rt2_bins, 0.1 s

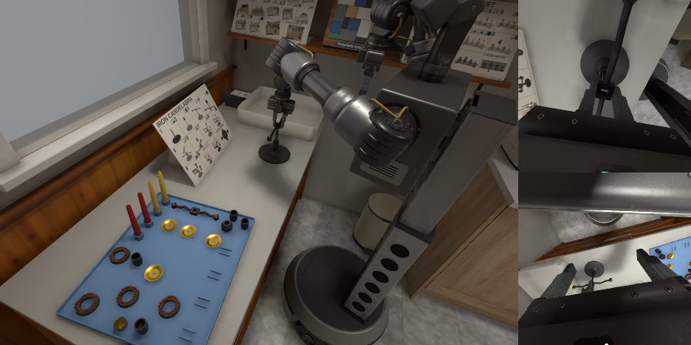R 211 15 462, 0 0 -100, -26 97 0, 110. L 541 -58 171, 0 0 -100, -96 -29 0, 28. Base. Camera 0 866 766, 43 -64 -64, -79 -61 8

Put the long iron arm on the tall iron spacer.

0 128 128 128 128 128 128 0 128 129 126 128 128 128 215 128 128 128
